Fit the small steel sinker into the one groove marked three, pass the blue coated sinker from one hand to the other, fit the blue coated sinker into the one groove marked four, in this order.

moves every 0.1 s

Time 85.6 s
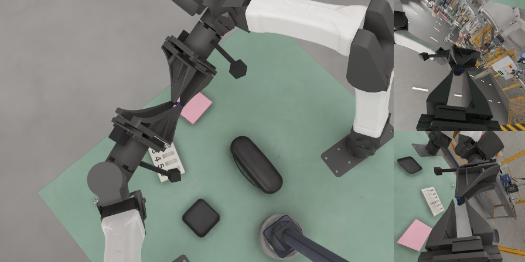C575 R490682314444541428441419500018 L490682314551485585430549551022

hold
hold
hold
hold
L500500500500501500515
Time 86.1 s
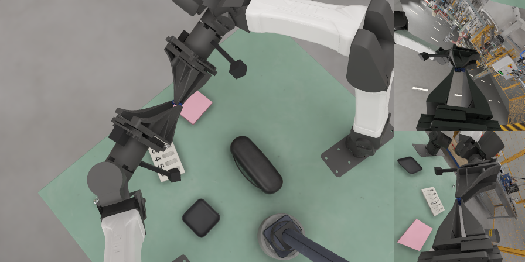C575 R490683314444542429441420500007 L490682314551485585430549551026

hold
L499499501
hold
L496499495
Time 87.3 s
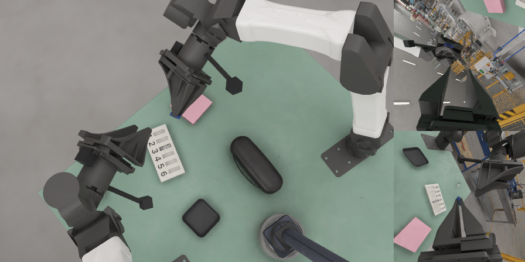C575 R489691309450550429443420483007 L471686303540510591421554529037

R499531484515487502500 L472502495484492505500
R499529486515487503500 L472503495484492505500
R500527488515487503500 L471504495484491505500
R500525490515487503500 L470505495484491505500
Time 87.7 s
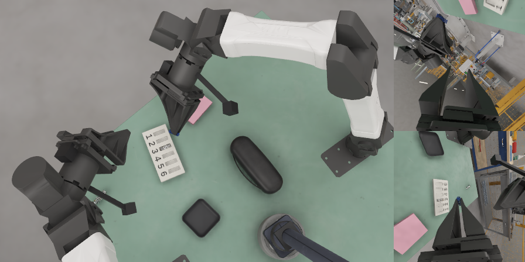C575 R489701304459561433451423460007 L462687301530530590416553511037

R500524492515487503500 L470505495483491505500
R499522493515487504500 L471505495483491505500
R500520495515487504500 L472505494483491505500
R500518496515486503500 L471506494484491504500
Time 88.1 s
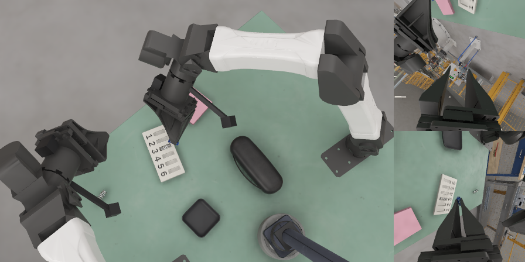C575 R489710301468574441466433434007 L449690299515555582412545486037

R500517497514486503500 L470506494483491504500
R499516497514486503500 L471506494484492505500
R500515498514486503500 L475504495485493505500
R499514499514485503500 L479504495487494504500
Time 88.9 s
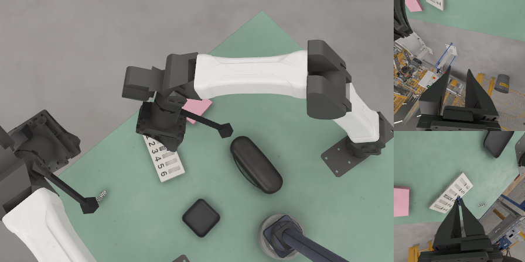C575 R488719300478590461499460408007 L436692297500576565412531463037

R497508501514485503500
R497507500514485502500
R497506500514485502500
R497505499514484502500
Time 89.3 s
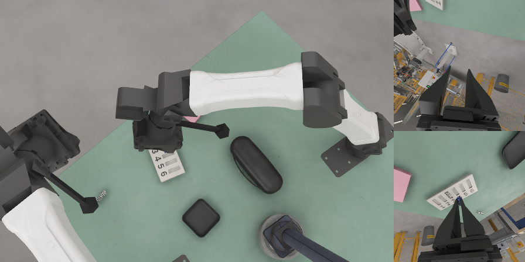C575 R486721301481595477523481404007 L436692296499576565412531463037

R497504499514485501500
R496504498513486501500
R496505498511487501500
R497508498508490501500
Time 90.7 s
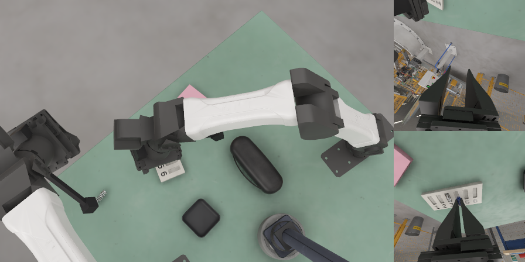C575 R484728300482598491544500410007 L436692296499576565413531463037

R500506503500499502500
R499502504
R499500503499500502500
hold
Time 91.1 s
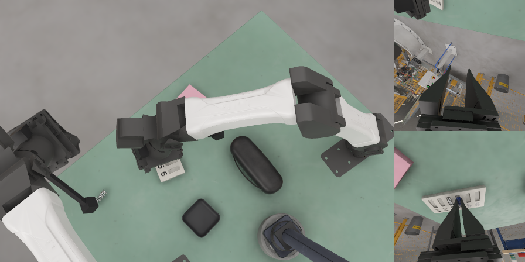C575 R484730301480598490544500410007 L435692296499576565413531463037

R499499501
R499498501500499501500
hold
hold
R499499500499500501507
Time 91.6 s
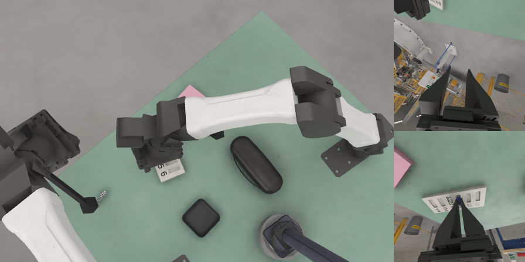C575 R484730301480598490544500410007 L436692297499576565412531463037

hold
R499498501500500501500
R500498501
hold
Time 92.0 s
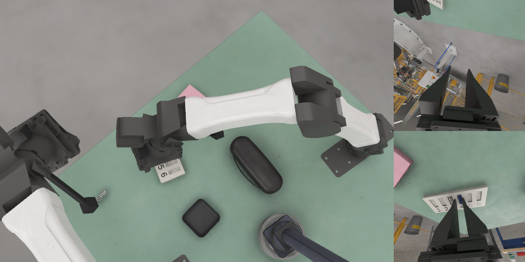C575 R484730301480597490544500410014 L436692297499576565412531463037

hold
R500486500
R501474500500500500500
R501462502500500500500
R501457502500500500500
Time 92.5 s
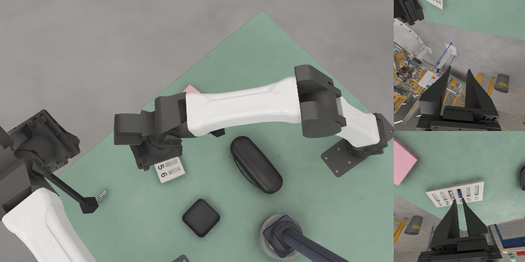C575 R484723302481598490544499410014 L436692297499576565412531463037

R502460500
R502472499
R503487499500500499500
R501494500500500499500
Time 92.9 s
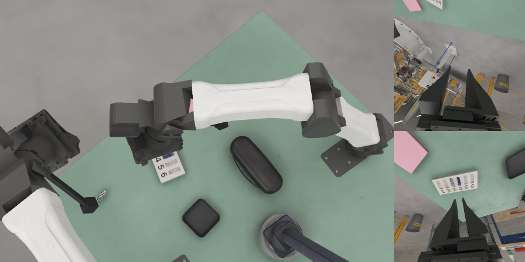C575 R485711301481598490545500411014 L435692296499576565413531463037

hold
hold
hold
hold
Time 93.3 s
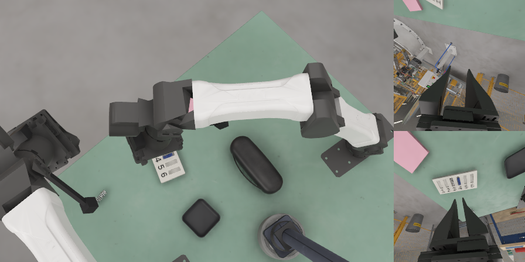C575 R485710302481598490545499411014 L436692297499576565412531463037

hold
hold
hold
hold
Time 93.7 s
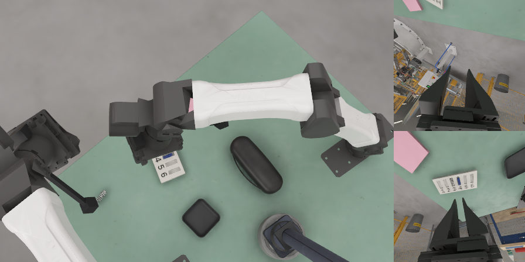C575 R485710302481598490545499411014 L436692297499576565412531463037

done
